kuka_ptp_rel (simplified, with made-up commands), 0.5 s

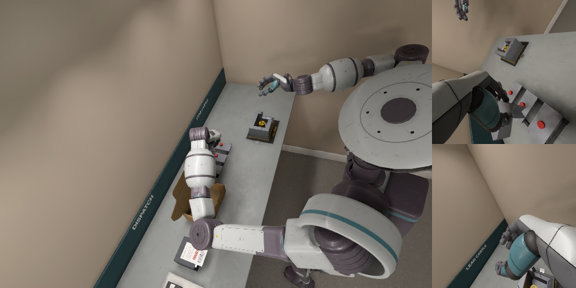R joints 82 92 -83 132 22 -51 147, 613 -427 366, 71 45 -54, 53 -85 0, 43, tips 22 26 153, 34 90 154, 9 89 155. L joints 66 23 -57 90 64 -72 -44, 736 -46 187, 34 10 -93, 0 99 11, 24, tips 22 -37 153, 34 -83 155, 9 -80 154. Torso joints 565. Base. Camera 89 479 1204, 48 -42 -77, -79 -59 -17

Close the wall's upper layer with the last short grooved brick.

R: PTP_REL {A1 0.09, A2 0.04, A3 0.09, A4 0.06, A5 0.06, A6 -0.04, A7 -0.04}
R: GRIP(43.0)
L: PTP_REL {A1 -0.47, A2 -0.01, A3 -0.27, A4 -0.22, A5 -0.39, A6 0.69, A7 -0.25}
L: GRIP(8.6)
